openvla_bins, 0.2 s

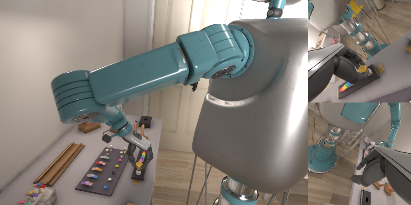R 219 -77 1030, -7 94 35, -37 30 -88, 10, tips 15 29 124, 15 65 125, 6 43 74. L -57 233 724, -7 93 35, -100 -7 -3, 18, tips 15 -30 124, 24 -63 125, 6 -63 125. Base. Camera 532, 7 -94 -35

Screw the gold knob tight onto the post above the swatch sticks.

128 128 128 128 128 128 27 128 128 128 128 128 128 128 128 128 128 128 128 126 153 137 9 128 128 128 128 128 128 128 128 128 128 128 128
